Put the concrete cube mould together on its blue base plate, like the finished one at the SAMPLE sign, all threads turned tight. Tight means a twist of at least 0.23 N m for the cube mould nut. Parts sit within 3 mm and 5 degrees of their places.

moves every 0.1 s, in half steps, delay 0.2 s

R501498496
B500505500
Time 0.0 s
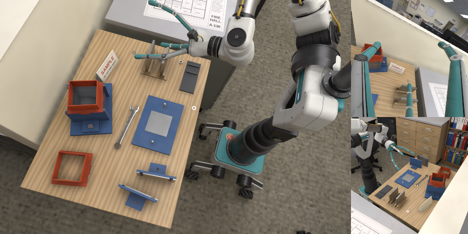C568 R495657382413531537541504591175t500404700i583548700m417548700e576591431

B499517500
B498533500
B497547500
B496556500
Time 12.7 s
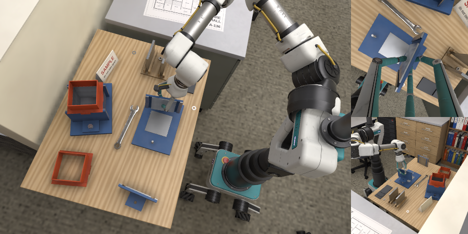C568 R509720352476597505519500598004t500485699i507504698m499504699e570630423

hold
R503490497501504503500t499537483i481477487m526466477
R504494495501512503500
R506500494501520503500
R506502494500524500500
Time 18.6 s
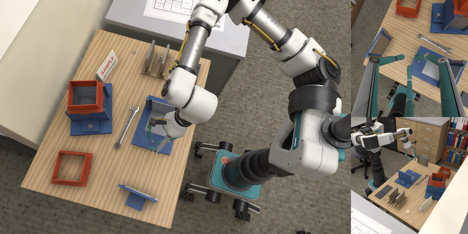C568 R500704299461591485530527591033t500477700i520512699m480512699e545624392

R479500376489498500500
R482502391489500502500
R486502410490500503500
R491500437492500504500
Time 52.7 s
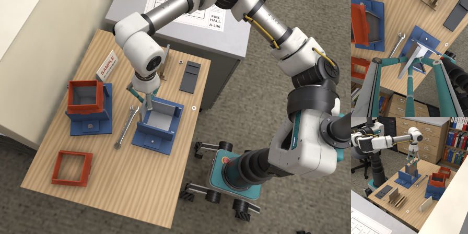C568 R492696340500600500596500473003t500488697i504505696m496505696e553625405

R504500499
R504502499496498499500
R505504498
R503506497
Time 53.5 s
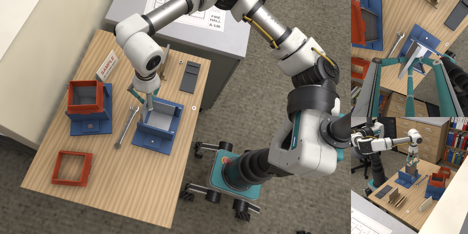C568 R493699340501600497597498474003t500488697i504505696m497505696e554628406

hold
hold
hold
hold
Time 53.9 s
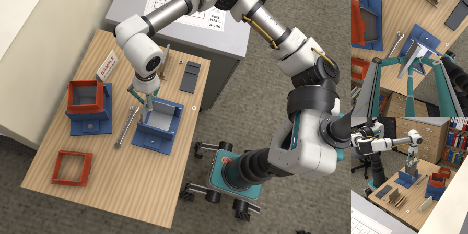C568 R493699340501600497597498474003t500488697i504505696m496505696e554628406

hold
R503514497
R503536497
R503564499
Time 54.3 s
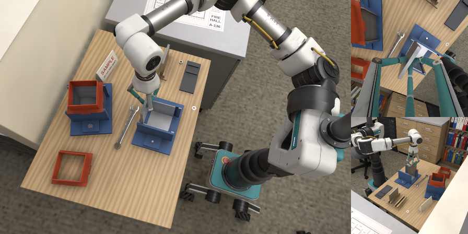C568 R493699340501600497597498474003t500488697i504505696m496505696e554628406

R501574498
R501578498
R503574497
R503562497502500501500
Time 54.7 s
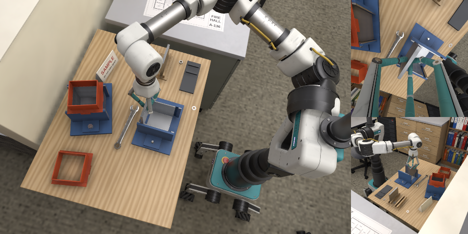C568 R493710340501600497596498474003t500488697i503505696m496505696e552634407

R503546499
R501532498
R501522498
R503510499
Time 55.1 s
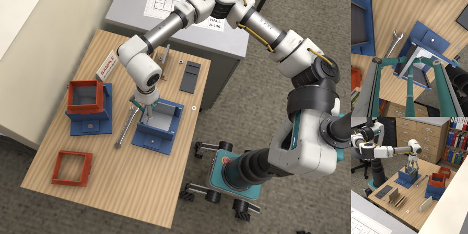C568 R493721340501600498596498474003t500488697i503505696m496505696e552638407

hold
R503498499
hold
hold
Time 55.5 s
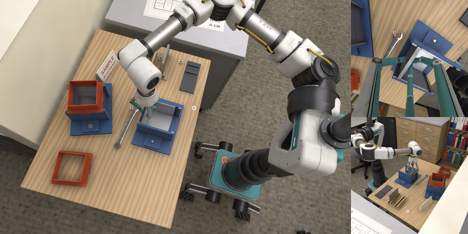C568 R493724340501600498596499474003t500488697i503505696m496505696e551640407

hold
R501494498
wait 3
R503498499t500518493i481487490m520487489
Rt500503499i497498499m504498499
Rt500499500i501500500m499500500
Rt500499500i502501500m498501500
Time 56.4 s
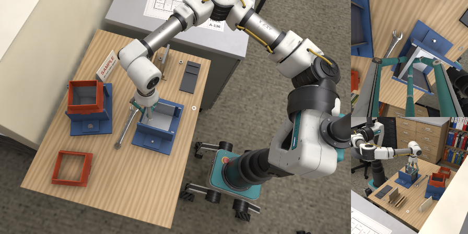C568 R493724340501600498596499474004t500488697i504505696m496505696e551640407

Rt500499500i502501500m498501500
Rt500498500i502501500m498501500
R501498496t500497500i503501500m497501500
Rm498501500
Ri506502501m495502501
Rt500498501i507502502m493503502
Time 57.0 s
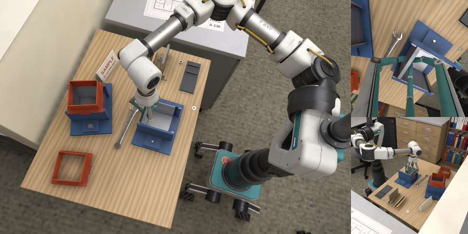C568 R493724340501600498596499474012t500484697i507507696m492507697e551640407

R501486498t500497502i508502503m492502502
R501458498
R504430501501500504500t500497501i504502501m496501501
R510418508501500515500i503501500
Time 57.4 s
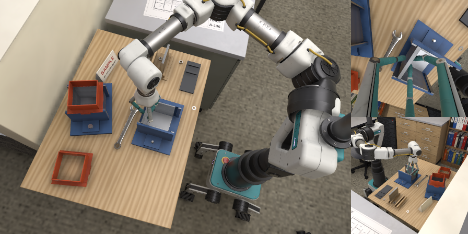C568 R493724340501600498596499474023t500481698i515510698m485510699e551640407

R517426519502500529500i502501500m498501500
R525444537503500539500
R531458556505500544500
R538466577506500547500
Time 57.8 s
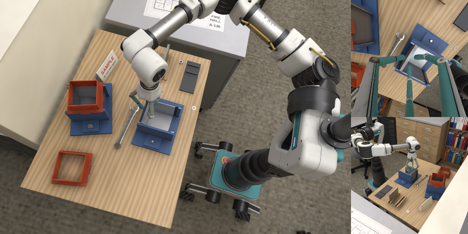C568 R493712342494600498596506474031t500478699i519511699m482511699e555634410

R543470594509500541500e619486588
R547474611510502531500
R548478621513502517500
R548482628512502507500
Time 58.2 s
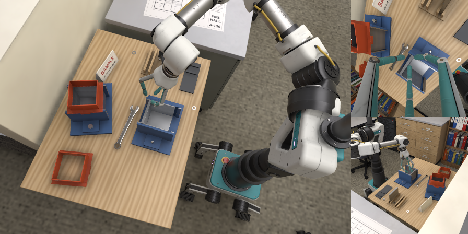C568 R497706354468595502591532474031t500478699i519511699m481511699e572630424

R546484631513502498500
R546486631515502493500e601514543
R545488629514502490500e595512530
R543492624514502490500
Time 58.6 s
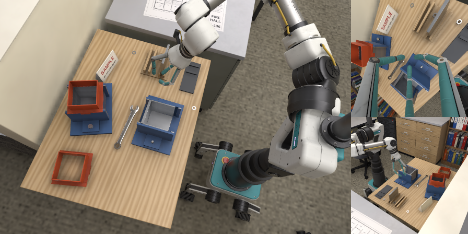C568 R504703376460591508588540476031t500478699i519511699m481511699e592632436

R542496615513502492500
R535498598511502498500
R527498572508502501500
R516498540
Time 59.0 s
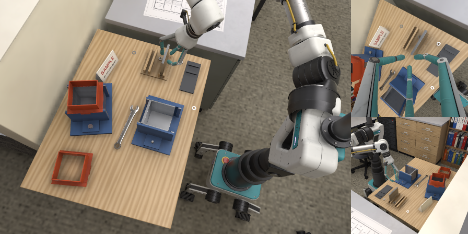C568 R512702398465592515590538478031t500478699i519511699m481511699e608634441

R507498515504500501500
hold
hold
hold
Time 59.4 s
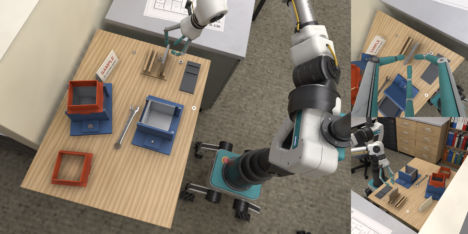C568 R515702408465592519590539479031t500478699i519511699m481511699e615637442

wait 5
R499498497
hold
hold
hold
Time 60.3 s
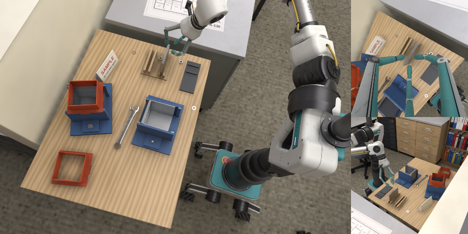C568 R515702408465591519590539479031t500478699i519511699m481511699e615636442

hold
R494506500495500492500
R488518504490500481500
R477532511483500470500
R472540513481500463500e435498487
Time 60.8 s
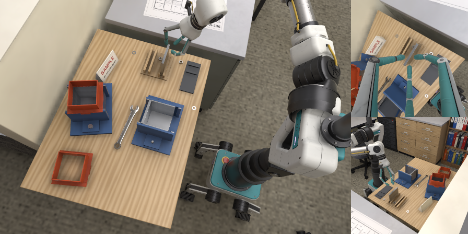C568 R515702408465592519590538479031t500478699i519511699m481511699e615636442

R472544513478500460500
R475548510480500461500
R483558507481500470500
R490568503488500479500
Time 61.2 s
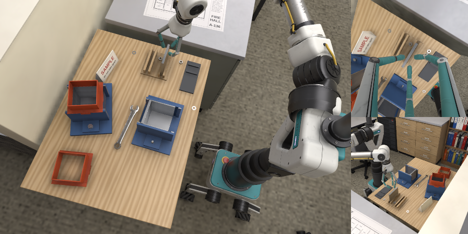C568 R512709410484598509595518476031t500478699i519511699m481511699e604636440

R497566501493500489500
R501558498
R501536498
hold
